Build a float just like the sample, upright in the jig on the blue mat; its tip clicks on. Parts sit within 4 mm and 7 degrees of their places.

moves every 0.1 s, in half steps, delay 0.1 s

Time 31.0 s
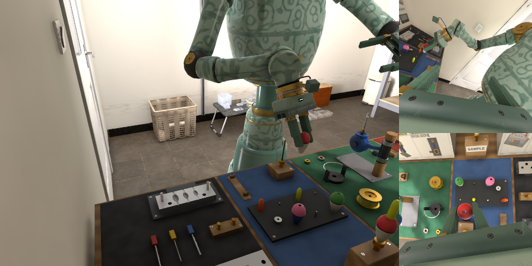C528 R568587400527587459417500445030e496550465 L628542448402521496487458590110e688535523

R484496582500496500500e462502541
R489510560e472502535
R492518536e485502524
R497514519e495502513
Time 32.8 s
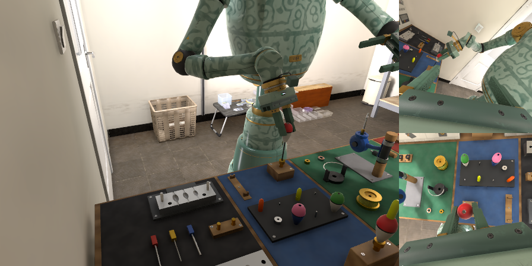C528 R565591418529587460418501442030e486551477 L628542448402521496487458590110e688535523

R500504500
R500520500
R500540500
R498556501
R498562501e509510516
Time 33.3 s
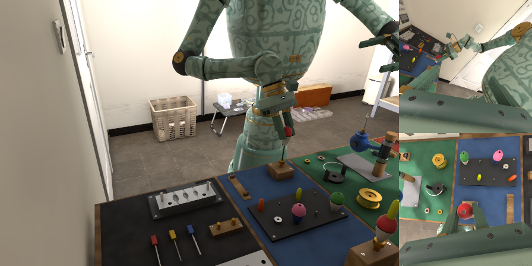C528 R565596418529587460418501442030e486551477 L628542448402521496487458590110e688535523

R498556501
R500542500
R500522500
R500510500498500501520
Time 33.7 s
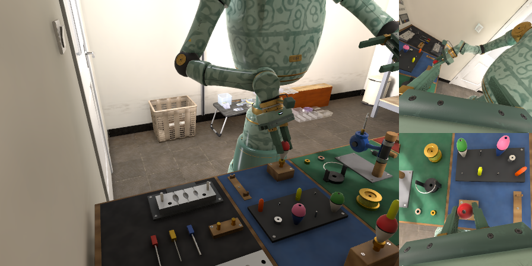C528 R565607418529587461418501442030e488553480 L628542448402521496487458590110e688535523

hold
R498500501500500500500
R498498501
hold
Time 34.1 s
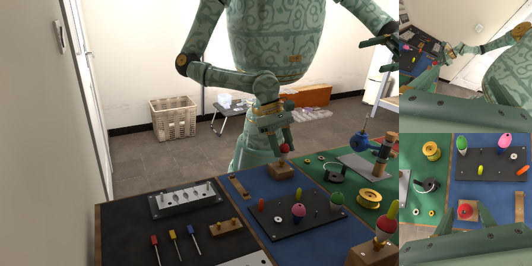C528 R565609418529587460418500442050e488553480 L628542448402521496487458590110e688535523

hold
R499486503
R496468506
R492444510
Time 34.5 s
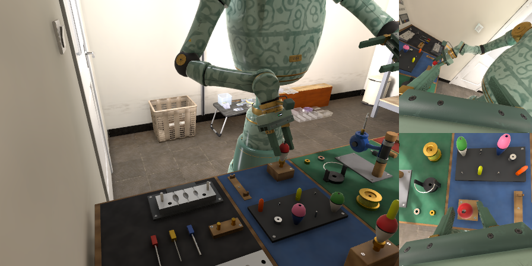C528 R564607418529587460418501442050e488553480 L628542448402521496487458590110e688535523

R491428509501500502494e485490496
R495436480503502501500e502494479
R501458449503506503492
R507498427503508503500
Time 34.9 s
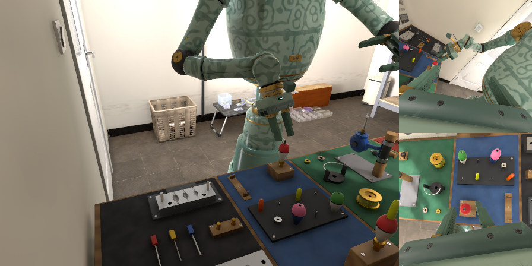C528 R563594416528587460418501443035e485551478 L628542448402521496487458590110e688535523

R512530420502506504496
R511548423501506502500
R509552428501506502500e550506469
R509554437501504502500e549504473
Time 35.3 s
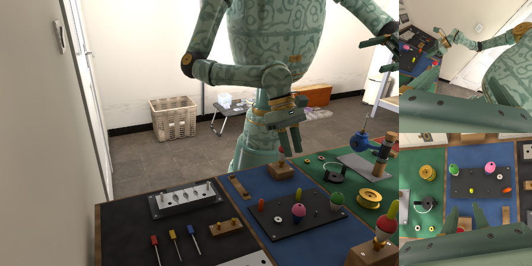C528 R565600400524589461415500447032e494551468 L628542448402521496487458590110e688535523

R509552441500504500500e547502472
R506542456500504500500e537500479
R505528472
R501514487
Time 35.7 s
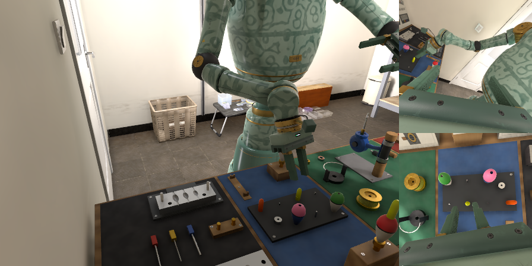C528 R567610389522590462414500449032e504551463 L628542448402521496487458590110e688535523

hold
hold
hold
R502512499
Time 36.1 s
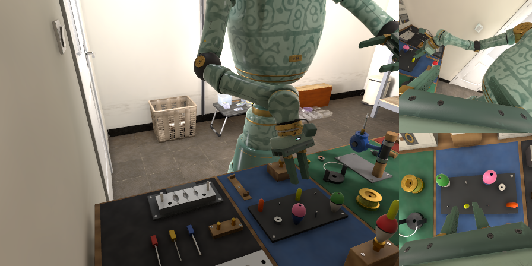C528 R567612388522589461414500450032e505551462 L628542448402521496487458590110e688535523

R503526497
R504542494
R503550492
R502546495
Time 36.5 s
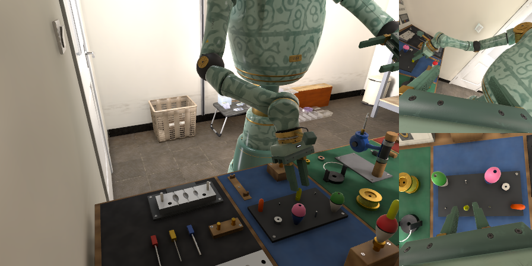C528 R568618387522589461414500449032e507552461 L628542448402521496487458590110e688535523

R501532497
R500518500
R500508500
hold
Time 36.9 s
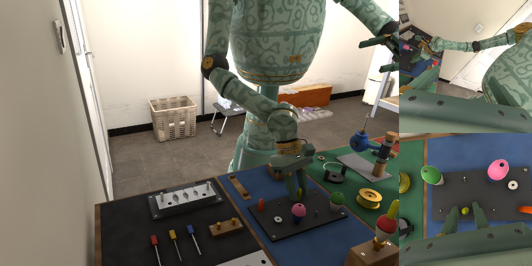C528 R568624387522589461414500449032e511552461 L628542448402521496487458590110e688535523

hold
R501498502500500500468
hold
hold
R500500500
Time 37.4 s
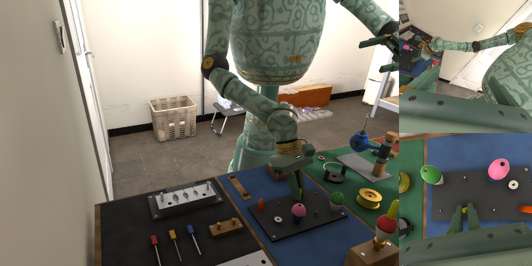C528 R568625387522589461414500449011e511552461 L628542448402521496487458590110e688535523

hold
hold
R500482500
R499460503
R500430509
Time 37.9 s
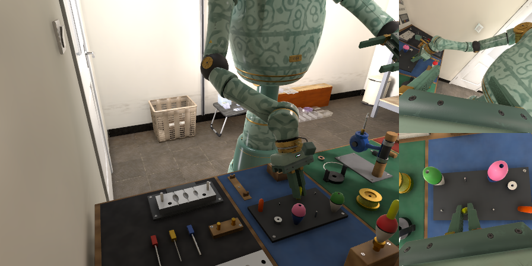C528 R568622387522589461414500449011e511552461 L628542448402521496487458590110e688535523

R498410521500498500500e463498510
R497404541502494499500e455498518
R493410562502494499500e450498525
R490420581501492502500e446498531
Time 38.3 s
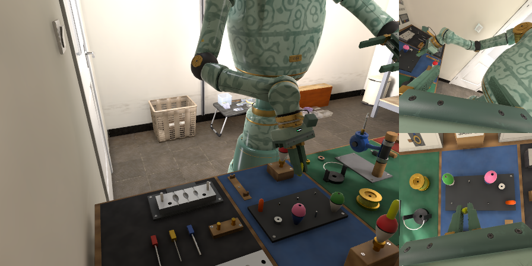C528 R568604393524589461415500448011e503551463 L628542448402521496487458590110e688535523

R489434593501492502500e448498535
R489450593502492499500e453498537
R490466586502494499500e462498537
R495490566
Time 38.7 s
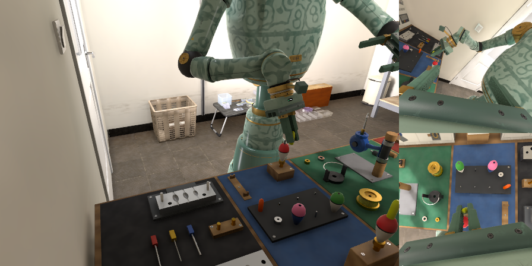C528 R565591411526589462417500444011e492551470 L628542448402520496487458590110e688535523

R497510543
R497514523
R497506508500498500500
hold
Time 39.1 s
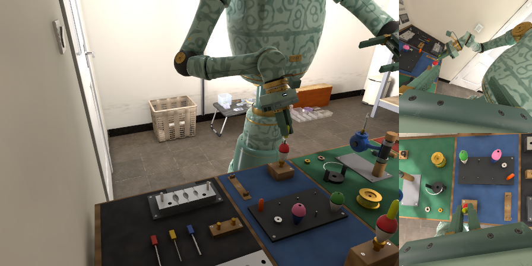C528 R564592419526589463418500443011e488551476 L628542448402521496487458590110e688535523

hold
hold
R502504499
R502510499
R500512500
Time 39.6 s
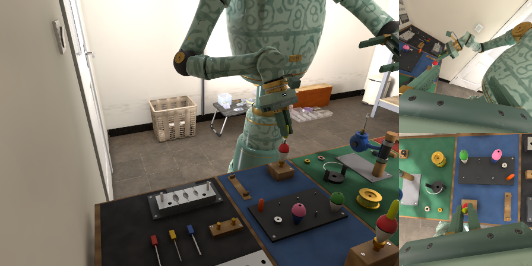C528 R564593418526589463418500442011e487551476 L628542448402521496487458590110e688535523

R498512501
R501512502
R501510502
R498512501
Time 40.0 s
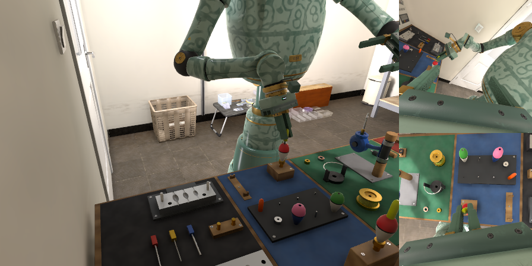C528 R565595418526589463418500442011e488551476 L628542448402521496487458590110e688535523

R498514501
R498516501
R498516501
R498518501
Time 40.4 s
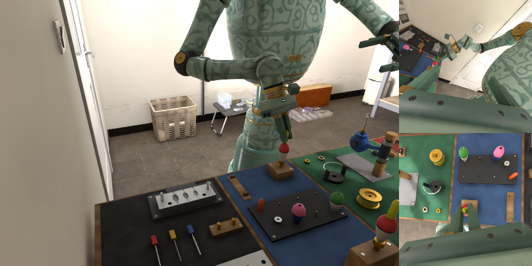C528 R565597418526589463418500442011e488551476 L628542448402521496487458590110e688535523

R500518500
R500510500
hold
hold
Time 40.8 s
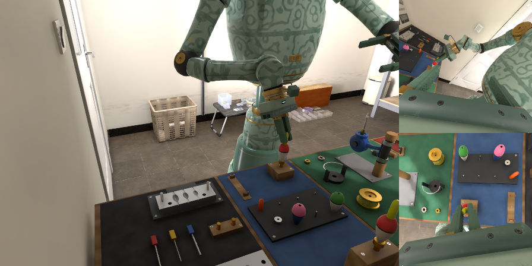C528 R565598418526589463418500442011e488551477 L628542448402521496487458590110e688535523

R498500501503500501500
R498494501
R501492497
hold
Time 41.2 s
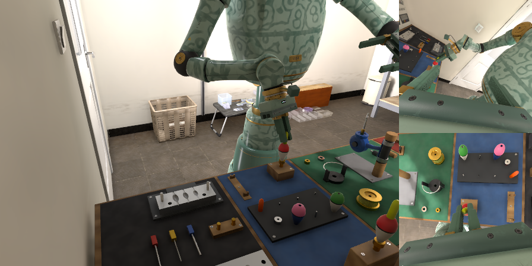C528 R565597418526589464418500442011e488551476 L628542448402521496487458590110e688535523

hold
hold
R498502501
R498506501500500500521e503506507
Re503506507
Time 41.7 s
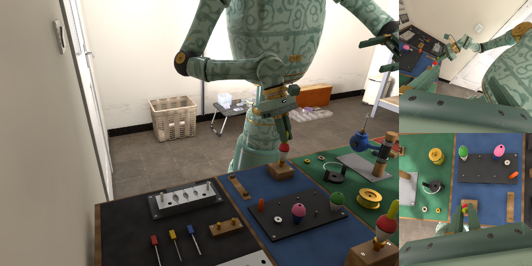C528 R565597418526589464418500442011e488551476 L628542448402521496487458590110e688535523

hold
hold
R499498503500500500506
R496484511
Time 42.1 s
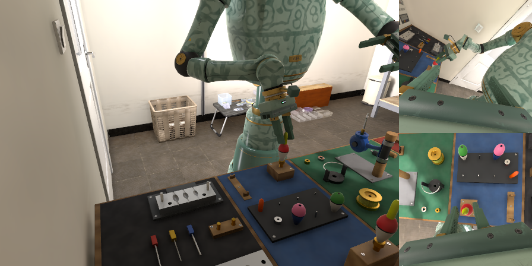C528 R564598418526589464418500442032e488552477 L628542448402521496487458590110e688535523

R487468521500500500514
R470450540503500503500
R453440556507500506513
R439444569510500508500e444466516
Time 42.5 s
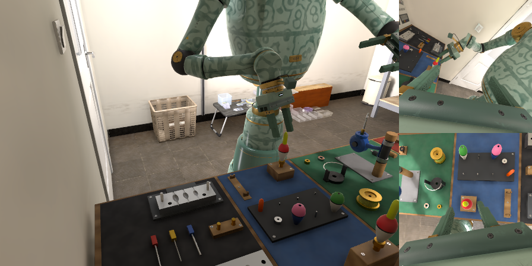C528 R561592423525590464418500442052e484550478 L628542448402521496487458590110e688535523

R434454573514500511505e444462516
R448468561513500509500e454466510
R464480542510500507500e469474503
R481492522506500504500e485486500
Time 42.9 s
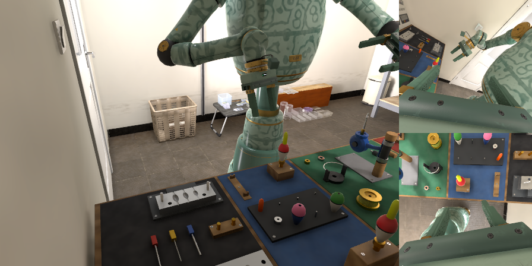C528 R549582436520594471418500442070e472542481 L628542448402521496487458590110e688535523

Re496496500
R498500501
hold
hold
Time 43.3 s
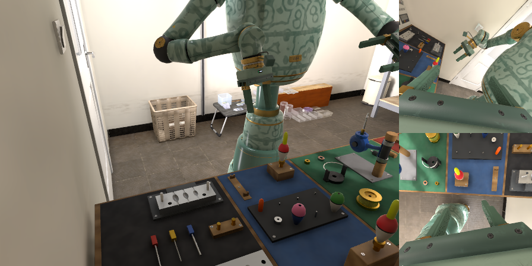C528 R547581439519595473418500442070e470541481 L628542448402521496487458590110e688535523

hold
hold
hold
hold
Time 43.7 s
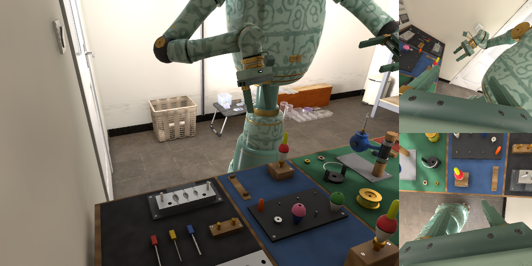C528 R547581439519595474418500442070e470541481 L628542448402521496487458590110e688535523

hold
hold
hold
hold
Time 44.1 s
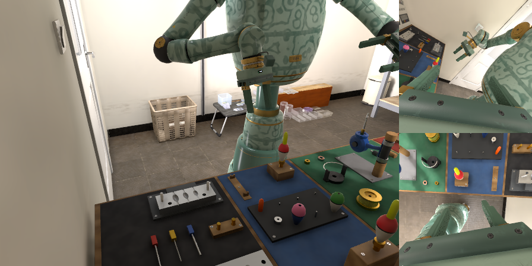C528 R547581439519595474418500442070e470540481 L628542448402521496487458590110e688535523

done
